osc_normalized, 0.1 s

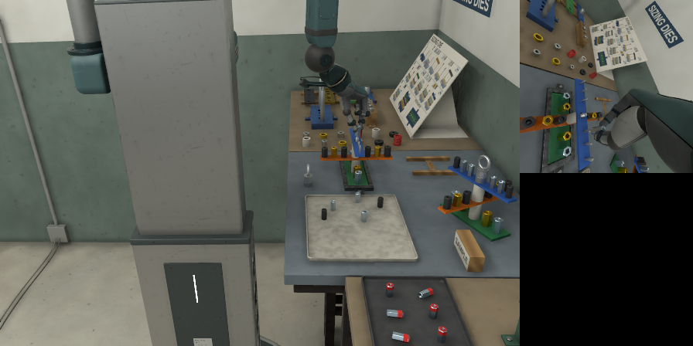R 224 -414 167, -20 -17 -97, 65 -76 0, 2, tips 16 33 124, 16 56 126, 7 44 63. Base. Camera -1009 -222 662, 89 6 -46, 5 -100 -4

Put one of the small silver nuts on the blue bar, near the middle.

[0.000, -0.003, -0.021, 0.000, 0.000, 0.000, 1.00, 0.000, 0.000, 0.000, 0.000, 0.000, 0.000, 0.000, 0.000, 0.000, 0.000, 0.000, 0.000]
